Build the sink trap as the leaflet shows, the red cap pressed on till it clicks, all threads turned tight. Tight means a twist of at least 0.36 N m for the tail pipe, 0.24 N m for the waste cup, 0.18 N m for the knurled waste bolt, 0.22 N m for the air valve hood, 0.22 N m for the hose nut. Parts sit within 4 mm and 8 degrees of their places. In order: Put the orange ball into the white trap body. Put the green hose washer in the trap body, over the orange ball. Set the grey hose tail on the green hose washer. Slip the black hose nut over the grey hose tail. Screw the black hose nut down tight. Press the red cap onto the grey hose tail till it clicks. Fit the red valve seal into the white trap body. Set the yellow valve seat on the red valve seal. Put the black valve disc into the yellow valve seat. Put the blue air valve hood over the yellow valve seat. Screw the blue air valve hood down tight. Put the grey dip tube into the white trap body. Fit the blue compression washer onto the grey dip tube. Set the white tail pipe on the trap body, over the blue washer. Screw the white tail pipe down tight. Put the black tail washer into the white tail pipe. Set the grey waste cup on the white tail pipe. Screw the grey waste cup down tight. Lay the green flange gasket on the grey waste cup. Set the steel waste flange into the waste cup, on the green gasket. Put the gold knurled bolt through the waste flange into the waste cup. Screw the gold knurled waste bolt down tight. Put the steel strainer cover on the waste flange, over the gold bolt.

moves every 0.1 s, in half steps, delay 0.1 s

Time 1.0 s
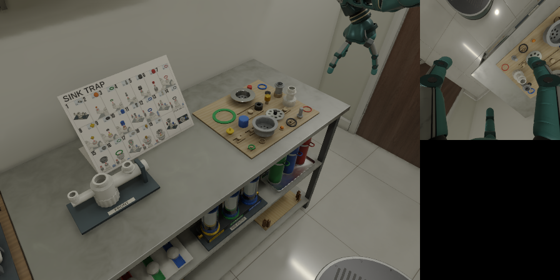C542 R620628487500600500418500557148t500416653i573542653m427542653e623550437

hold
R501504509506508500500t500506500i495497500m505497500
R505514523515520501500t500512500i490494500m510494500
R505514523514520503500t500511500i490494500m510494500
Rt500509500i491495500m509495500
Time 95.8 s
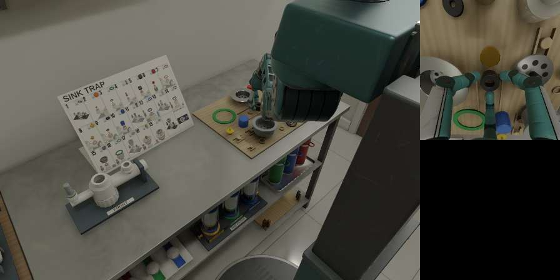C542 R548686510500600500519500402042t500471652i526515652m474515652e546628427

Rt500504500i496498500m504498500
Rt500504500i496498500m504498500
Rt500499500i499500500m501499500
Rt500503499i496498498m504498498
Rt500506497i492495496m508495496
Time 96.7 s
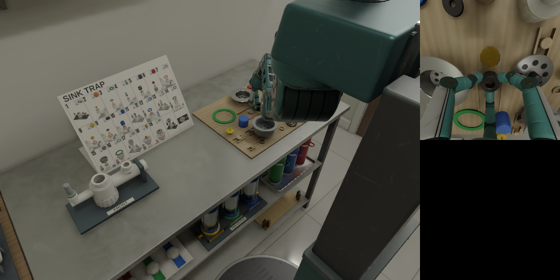C542 R548686510500600500519500402032t500476652i521512652m479512652e546628427

R496480499
R487474489500498500500
R475472479500494500500
R460468470500490500500
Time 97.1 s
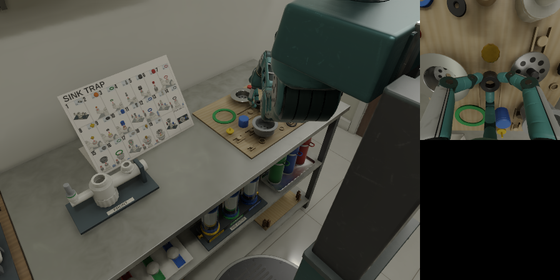C542 R547683509500600500519500402032t500476652i521512652m479512652e545629426

R446460461500484500500
R434456450500478500500
R426454443500472500500
R419454441497468501500
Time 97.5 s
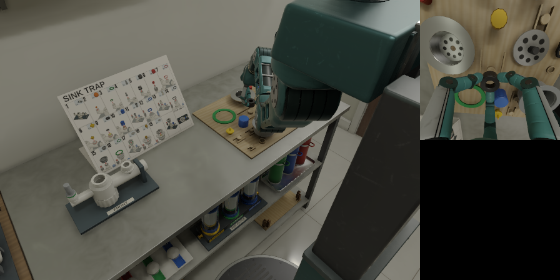C542 R536675501500600501530501405032t500476652i521512652m479512652e541635420

R416456442497464501500
R417458445498464499500
R420460448498462499500
R422462450499462502500
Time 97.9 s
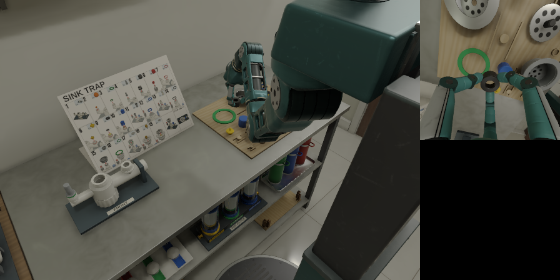C542 R519665488500600501553500415032t500476652i521512652m479512652e534639415

R425464454499462502500
R426466456498464499500
R427468459498464499500
R427470461497462501500
